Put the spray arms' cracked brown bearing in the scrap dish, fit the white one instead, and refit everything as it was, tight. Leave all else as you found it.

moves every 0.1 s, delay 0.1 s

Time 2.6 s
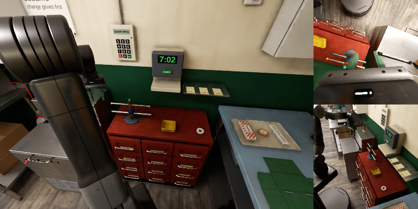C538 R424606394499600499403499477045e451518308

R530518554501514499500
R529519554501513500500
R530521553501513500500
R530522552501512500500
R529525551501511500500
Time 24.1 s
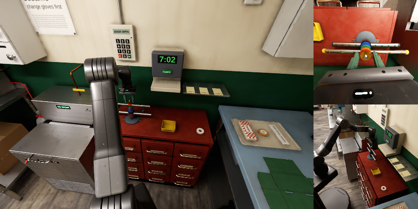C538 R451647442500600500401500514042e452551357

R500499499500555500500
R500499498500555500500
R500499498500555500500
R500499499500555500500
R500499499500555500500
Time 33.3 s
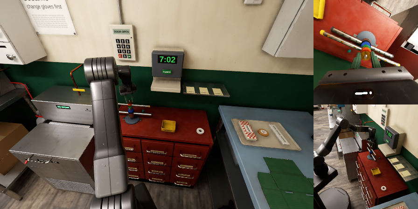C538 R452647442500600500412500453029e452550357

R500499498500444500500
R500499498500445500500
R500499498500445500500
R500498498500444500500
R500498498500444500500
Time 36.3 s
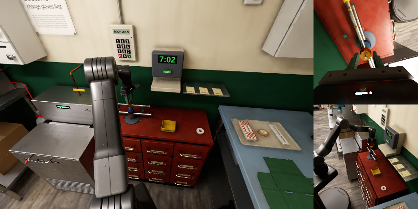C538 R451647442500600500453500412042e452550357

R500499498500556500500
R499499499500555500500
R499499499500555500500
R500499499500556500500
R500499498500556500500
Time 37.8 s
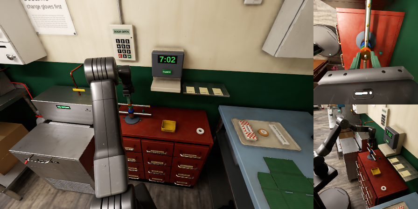C538 R451647442500600499500501600029e452551357

hold
hold
hold
R500499498500484500500
R500499498500467500500
R500499498500455500500
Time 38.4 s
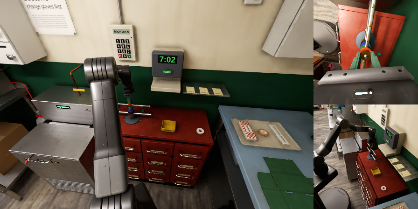C538 R451647442500600500484500599029e452551357

R500498498500448500500
R500498498500445500500
R500498498500444500500
R500498498500444500500
R500498498500445500500
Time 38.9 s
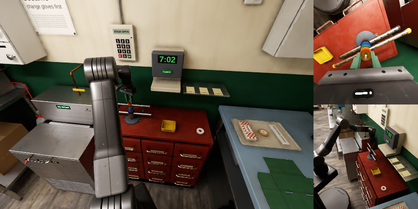C538 R451647442500600500409500542029e452550357

R500498498500445500500
R500498498500445500500
R500498498500444500500
R500498498500444500500
R500498498500445500500
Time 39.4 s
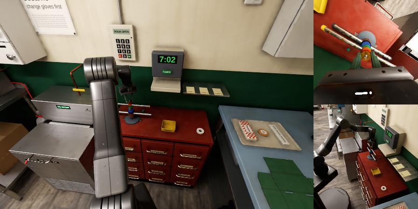C538 R452647442500600500417500444029e452550357

R500498498500445500500
R500498498500444500500
R500498498500444500500
R500498498500445500500
R500498498500445500500
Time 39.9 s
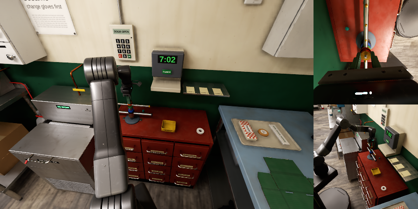C538 R452647442500600500506500400029e452550356

R500498498500444500500
R500498498500444500500
R500498498500445500500
R500498498500446500500
R500498498500451500500
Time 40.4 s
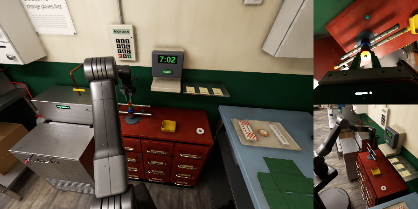C538 R452647442500600500588500453029e452550356

R500498499500460500500
R500498499500477500500
R500497499500492500500
hold
hold
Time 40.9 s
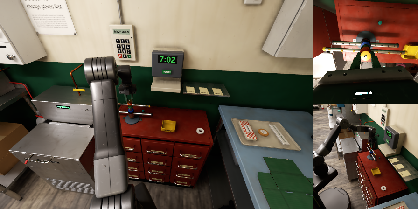C538 R452646442500600500600500499029e452550357

hold
R499488498
R500479496
R502481487500502500500
R506491473499505499500
R510500460500509499500
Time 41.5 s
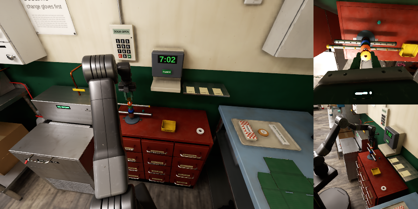C538 R452641440500600500600500498029e453547353

R515508450500514500500
R519514447500518500500
R522518450500520500500
R525523456500521500500
R529526461500523500500
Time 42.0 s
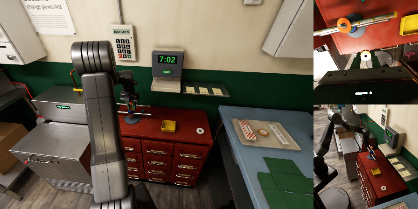C538 R460646416500600500596500471029e457533340

R532530469500523500500
R535534478500523500500
R537537491499523500500
R538538502500522499500
R536539513500520499500
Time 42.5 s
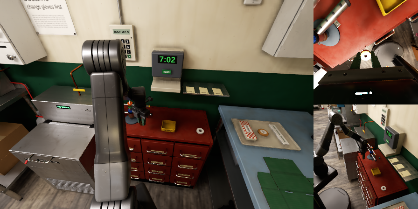C538 R477663402499600500575500434029e465535343

R533539520500518500500
R528538524500514500500
R521535522501510499500
R511526513501506499500
R503516504
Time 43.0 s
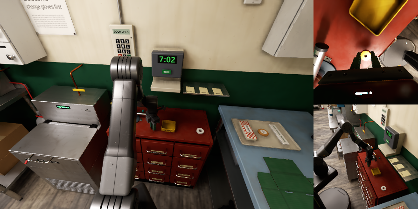C538 R494685412500600499552499415029e474552359

R499507499
R499502499
hold
hold
R500499499500500500517
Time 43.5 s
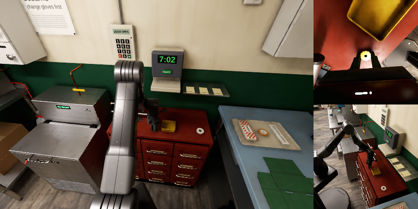C538 R495689413500600500550500414029e475556362

hold
hold
hold
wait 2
R499496498
R498484498500502500500
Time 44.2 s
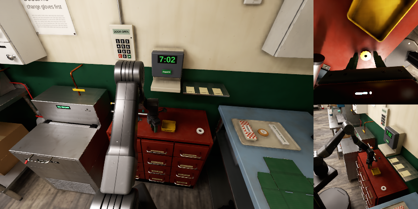C538 R495689413500600500550500414046e475556362

R494470497500505500508
R485457495500510500500
R475451494500516500500
R467452497500521500500
R463457502500525500500
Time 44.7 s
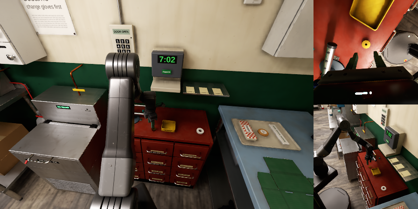C538 R489673412500600500537500407054e470544353

R462462510500527500500
R462466516500527500500
R462470522500527500500
R463473528500527501500
R464478535500526501500
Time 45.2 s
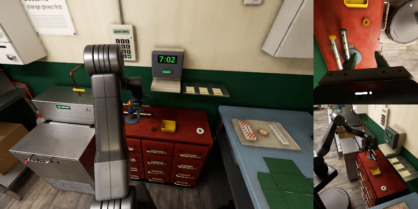C538 R469653419501600500489500401054e460538346

R466483539500524500500
R471492539500519500500
R478502535501513500500
R488516523501507500500
R495524509500503501500
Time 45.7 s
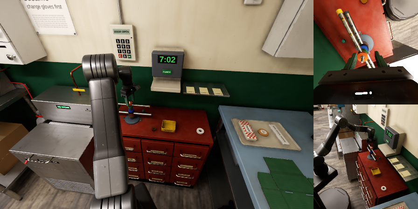C538 R453647439501600500452500412054e453548355

R499524501
R500518499501500500460
R500510499501500500460
R499502499500500500460
R500499499500500500460
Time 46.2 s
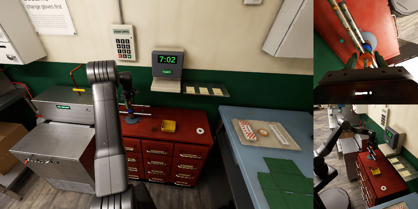C538 R452657442500600500450500414048e452555360

R500499498501500500490
R500499498501500500490
R500499499500500500490
hold
hold
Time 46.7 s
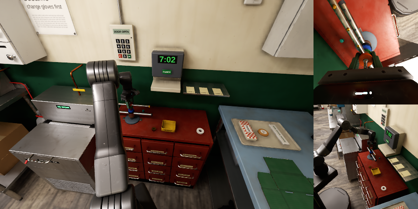C538 R452657442500600500450500414035e452554360

hold
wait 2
R500487499
R500475499
R500463498
R499459498
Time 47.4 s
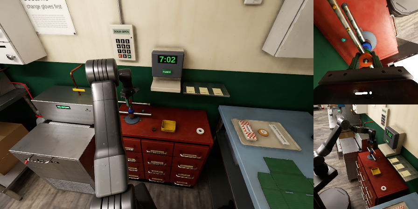C538 R452651442500600500450500414035e452552358

R495462501
R490472504500501500500
R481482512500502500500
R474490518500503500500
R474502523500504500500
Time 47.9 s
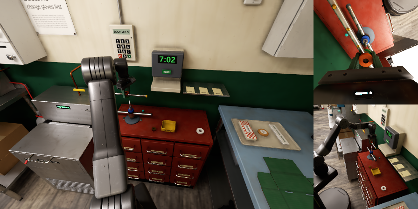C538 R446636446500600500448500415035e450550356

R479512525500504500500
R489524525501505500500
R499533523501506500500
R507540519501506500500
R512543515500506500500
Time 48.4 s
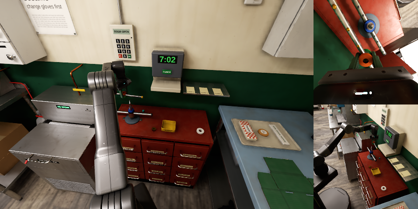C538 R440648459500600500440500420035e445568367

R513545511500507500500
R513546508501507500500
R512547505501506500500
R510547503500505500500
R506544501500504500500
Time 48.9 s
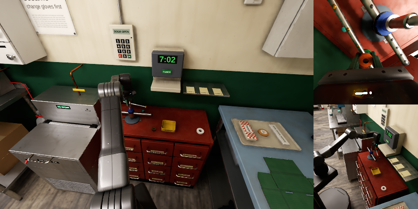C538 R446673464500600500431500428035e448584375

R503537500
R502526499501501500500
R501516499
R500506499
hold
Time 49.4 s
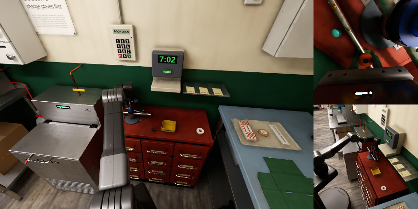C538 R448690465500600500429500430035e448595379

hold
R500499498500500500519
hold
hold
hold
R499497499
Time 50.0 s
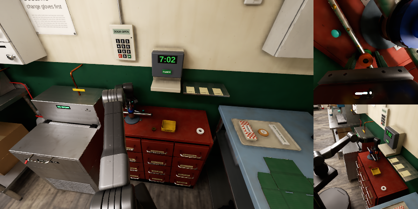C538 R448690465500600500429500430054e448596379

R499484499
R499469498500501500488
R500455496500505500500
R500449494500510500500
R499446489500516500500
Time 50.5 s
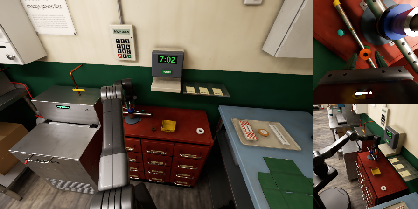C538 R448678464500600500427500432050e449588377

R499446483500520500500
R499448479500524500500
R500451476500526500500
R500455473499527500500
R500456471499528500500
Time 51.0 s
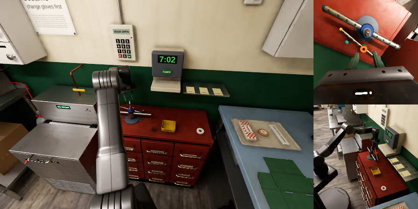C538 R448651456500600501406500465042e450565367

R501459470500528500500
R502464470500526500500
R504475474499520500500
R505489482499515500500
R506510492500514500500
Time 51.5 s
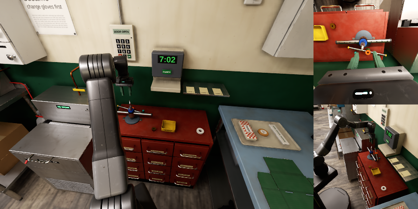C538 R448631442500600500401500512042e452546353

R506527500500516500500
R505542504500519500500
R504550505500519500500
R502548503500515500500
R501541501500510500500
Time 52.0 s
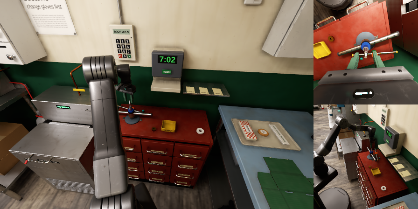C538 R451647441500600500409500542042e452550357

R500529500500505500500
R500518499501502500460
R499508499501500500460
R499502498500500500460
hold
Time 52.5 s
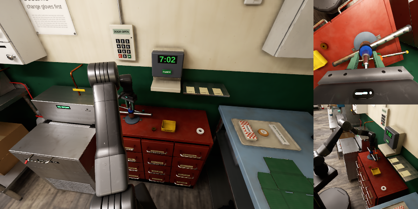C538 R451662442500600500414500551042e451556361

R500498499500500500462
hold
hold
hold
R500485499
R499470499
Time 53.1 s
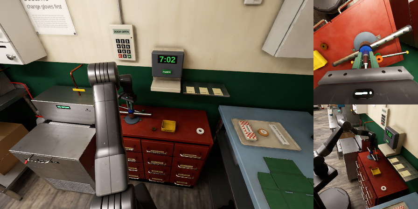C538 R451662442500600499414500551021e451557361

R500454498
R499448498
R498454498
R495468497
R486488493
